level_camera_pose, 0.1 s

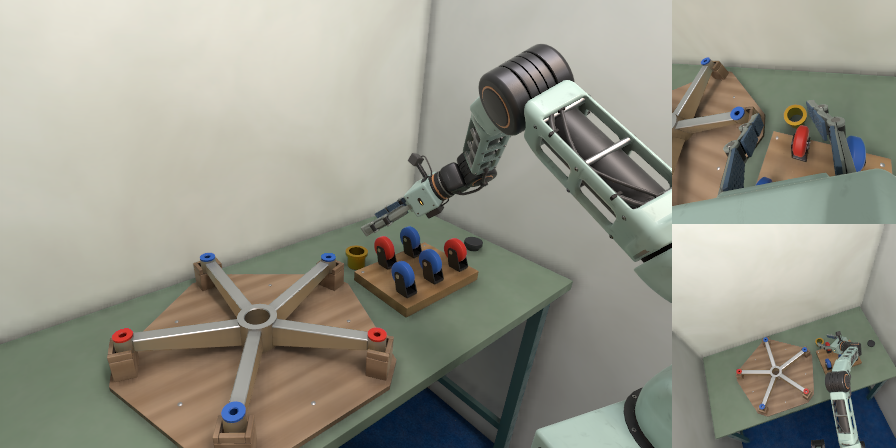R 106 491 976, -69 64 35, 45 0 89, 78. Base. Camera 647, 1 46 89, 100 -1 0
R527623494431564535545500589078 B500500500

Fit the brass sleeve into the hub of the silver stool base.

R521632500434568531542500591078
